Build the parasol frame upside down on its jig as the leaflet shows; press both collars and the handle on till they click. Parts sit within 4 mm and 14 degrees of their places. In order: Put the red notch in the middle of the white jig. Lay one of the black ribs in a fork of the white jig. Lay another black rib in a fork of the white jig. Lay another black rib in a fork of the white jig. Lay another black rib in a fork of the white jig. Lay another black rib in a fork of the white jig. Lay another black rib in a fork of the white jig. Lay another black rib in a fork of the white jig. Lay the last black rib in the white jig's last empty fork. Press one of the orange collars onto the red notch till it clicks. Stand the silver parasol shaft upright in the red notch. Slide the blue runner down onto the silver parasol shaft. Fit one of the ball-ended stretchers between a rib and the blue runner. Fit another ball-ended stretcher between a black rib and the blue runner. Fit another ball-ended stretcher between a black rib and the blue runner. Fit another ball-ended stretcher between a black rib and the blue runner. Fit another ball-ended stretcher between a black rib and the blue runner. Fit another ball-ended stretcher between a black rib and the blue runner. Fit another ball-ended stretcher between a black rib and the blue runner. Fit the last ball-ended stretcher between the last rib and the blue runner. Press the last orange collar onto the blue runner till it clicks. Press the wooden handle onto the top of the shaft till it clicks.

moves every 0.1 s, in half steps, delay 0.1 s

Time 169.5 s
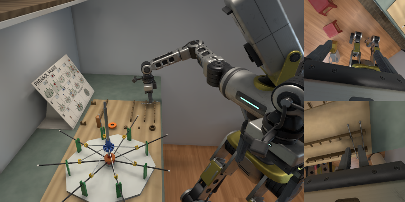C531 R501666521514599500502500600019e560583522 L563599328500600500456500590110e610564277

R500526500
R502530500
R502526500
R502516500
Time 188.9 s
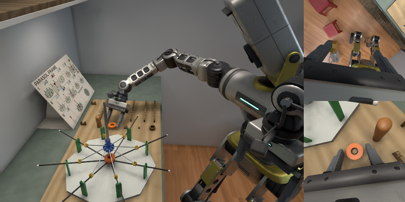C531 R451670464473574439408500540042e526592509 L563599328500600500456500590110e609565277

hold
R500496500
R500476500
R500448500
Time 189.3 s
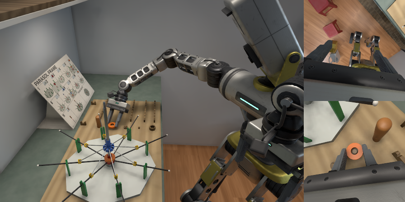C531 R451669464473574439408500540040e526592509 L563599328500600500456500590110e609565277

R500420498
R501400496
R504392487
R507392477
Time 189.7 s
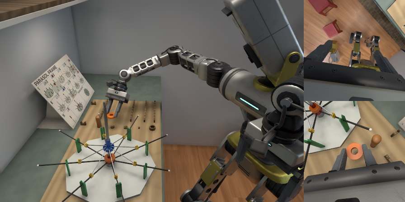C531 R451651463473574439408499540040e532589513 L563599328500600500456500590110e609565277

R513396462500502498500
R517402449500504500500
R522410437500504500500
R525414430
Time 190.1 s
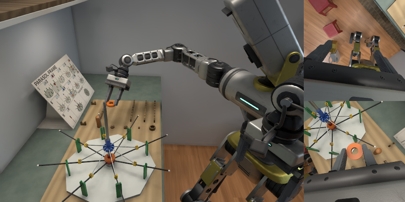C531 R454629454471575440409499542040e536587515 L563599328500600500456500590110e609565277

R527416426500504500500
R527418428
R527418428498504498500
R527416428498504498500
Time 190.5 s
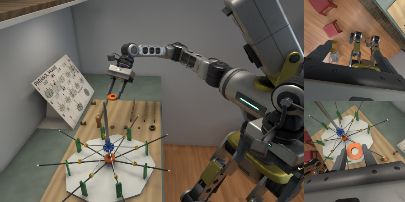C531 R460611439470575441410499545040e534586514 L563599328500600500456500590110e609565277

R527418426500504500500
R524422422500504500500e453476464
R513434416e446468455
R500450411500502500500
